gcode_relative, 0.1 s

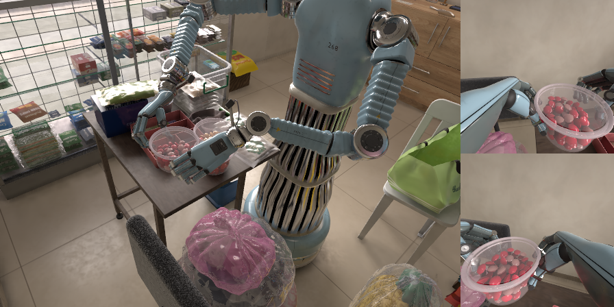R 629 -157 175, -6 59 -81, 100 6 -2, 52, tips 14 51 128, 25 121 127, 6 119 127, -11 115 122, -27 117 106. L 620 -25 174, 3 -60 -80, -100 -8 3, 50, tips 15 -52 128, 24 -120 127, 6 -118 127, -11 -113 122, -28 -116 106. Camera 976 530 797, -52 -54 -66, -76 64 7

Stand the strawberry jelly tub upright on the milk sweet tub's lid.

T1 G91 G1 X-15.1 Y-1.8 Z14.7 A0.0 B0.0 C-1.1 S49.4
T2 G91 G1 X-13.7 Y-1.8 Z14.8 A0.1 B0.1 C-1.0 S48.0
